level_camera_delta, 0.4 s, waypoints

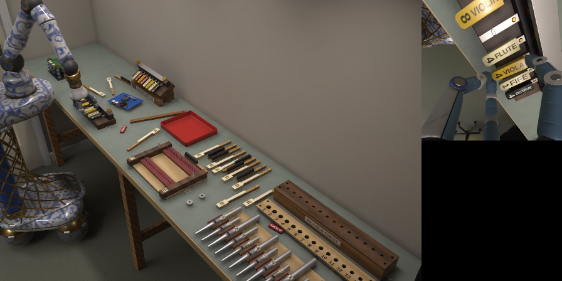R -654 1093 1854, 8 100 3, 93 -7 -36, 39, tips 0 -9 147, 57 33 148, -7 3 147. Base. Camera 1153, -1 57 82, 100 2 0

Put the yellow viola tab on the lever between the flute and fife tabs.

R500505500500500500486t500501500i494497501m500501500 B500500500
